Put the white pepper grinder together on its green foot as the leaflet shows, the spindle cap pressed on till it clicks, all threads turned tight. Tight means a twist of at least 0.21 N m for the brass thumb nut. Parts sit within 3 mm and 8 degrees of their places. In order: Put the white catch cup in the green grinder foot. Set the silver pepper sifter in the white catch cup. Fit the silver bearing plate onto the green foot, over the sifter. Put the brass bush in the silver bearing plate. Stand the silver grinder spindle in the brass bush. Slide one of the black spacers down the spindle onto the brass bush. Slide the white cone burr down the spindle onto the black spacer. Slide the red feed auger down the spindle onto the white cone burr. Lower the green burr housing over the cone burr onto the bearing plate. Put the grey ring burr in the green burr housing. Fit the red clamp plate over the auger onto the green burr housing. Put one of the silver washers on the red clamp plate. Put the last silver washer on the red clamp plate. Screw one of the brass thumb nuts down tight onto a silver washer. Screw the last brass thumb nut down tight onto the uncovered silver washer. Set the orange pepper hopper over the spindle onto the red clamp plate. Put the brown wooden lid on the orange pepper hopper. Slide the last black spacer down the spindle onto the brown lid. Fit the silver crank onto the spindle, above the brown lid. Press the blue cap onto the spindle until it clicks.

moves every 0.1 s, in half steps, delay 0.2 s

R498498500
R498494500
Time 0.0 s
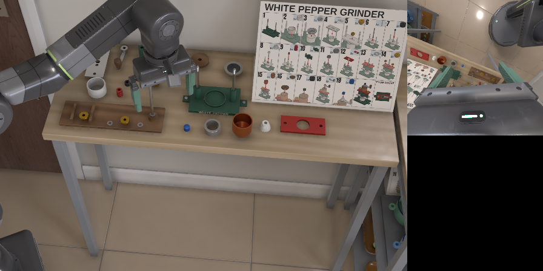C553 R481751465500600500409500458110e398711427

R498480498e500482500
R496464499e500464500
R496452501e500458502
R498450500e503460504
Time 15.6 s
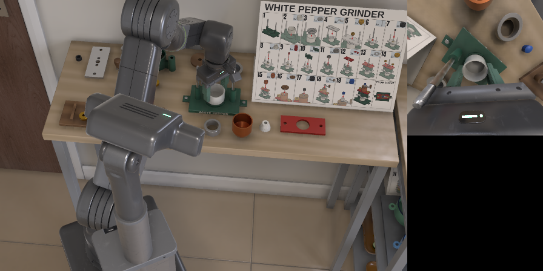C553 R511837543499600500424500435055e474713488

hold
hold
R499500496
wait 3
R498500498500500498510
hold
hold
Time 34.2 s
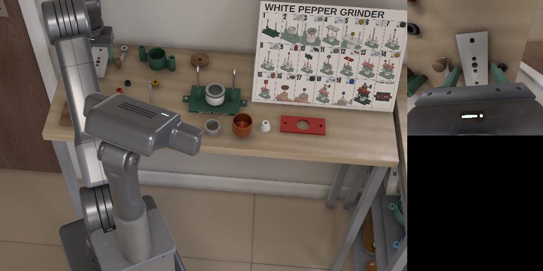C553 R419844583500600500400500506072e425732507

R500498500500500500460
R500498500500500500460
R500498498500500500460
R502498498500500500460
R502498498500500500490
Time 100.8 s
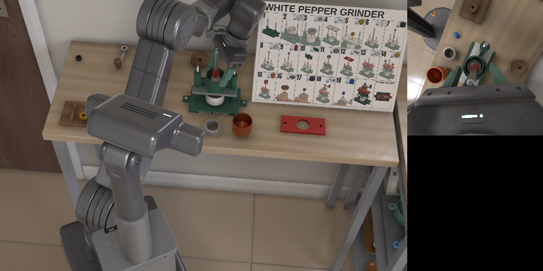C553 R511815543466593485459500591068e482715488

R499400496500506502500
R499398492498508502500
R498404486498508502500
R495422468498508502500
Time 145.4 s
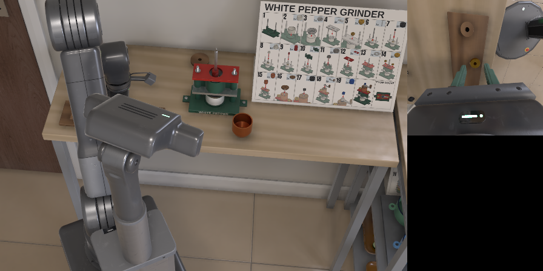C553 R446833519500600500509500400042e440697468

hold
R500504498
R500510498
R500520498
R500526498
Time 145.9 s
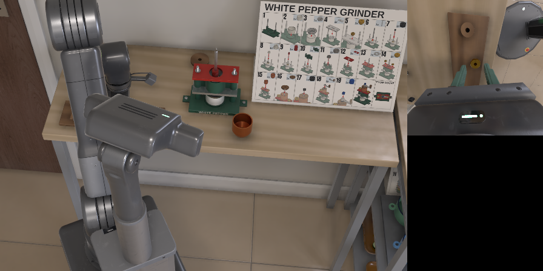C553 R446833520500600500509500400042e440698469

R500522498
R500514498
R501508496
hold
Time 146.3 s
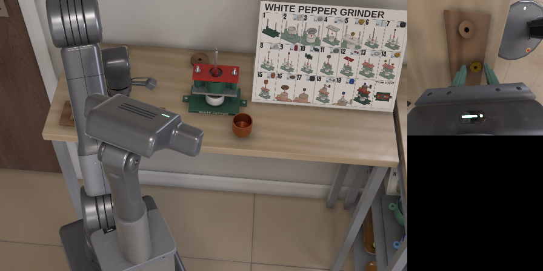C553 R446838520500600500509500400042e439700473

hold
R500498498500500500460
R500498498500500500460
R500498500502500500460
hold
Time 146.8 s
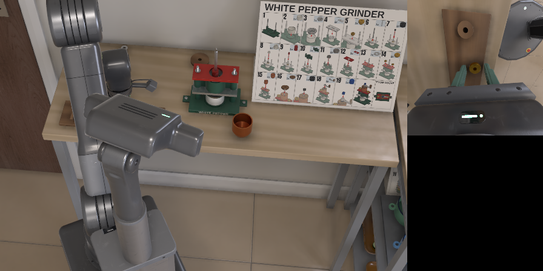C553 R446839519500600500509500400042e439700474

R500500498
R500500498500500500474
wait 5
R500492498
R504482499
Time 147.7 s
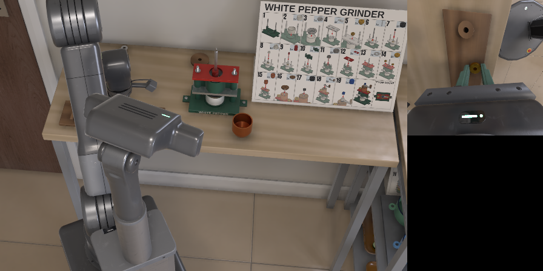C553 R446839520500600500509500400026e439700474

R513468504500494500500
R526456512500488500500
R544446522500480500500
R561442527500472500500
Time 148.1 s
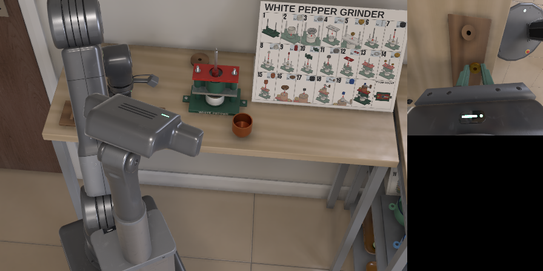C553 R447836520500600500511500401026e440699471

R572442531500468500500
R576444537500466498500
R579446538500464498500
R576446537500464498500
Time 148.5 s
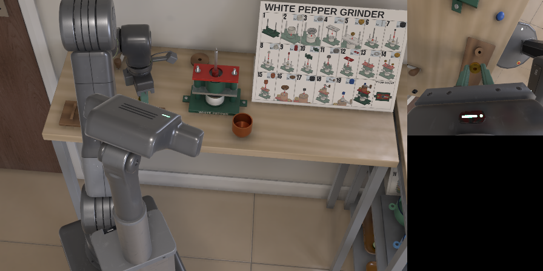C553 R462822527499600500534500406026e447696465

R576446535500464500500
R576446537502464500500
R576448537502464498500
R574450533500466498500
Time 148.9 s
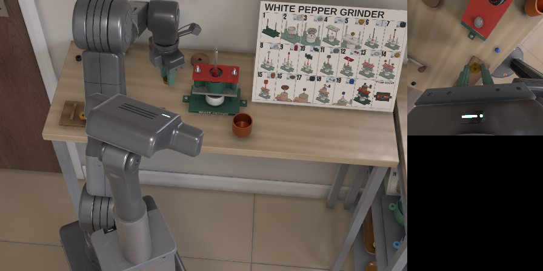C553 R480810535499600500558500419026e454696465

R563466529500470500500
R548484523500472500500
R530500514500480498500
R515510506502488498500
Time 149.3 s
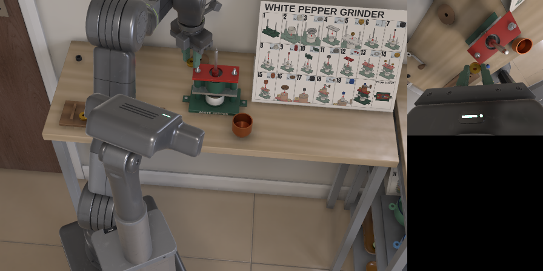C553 R495801542499600500577500436026e460697468

R504508501502494500500
hold
hold
hold
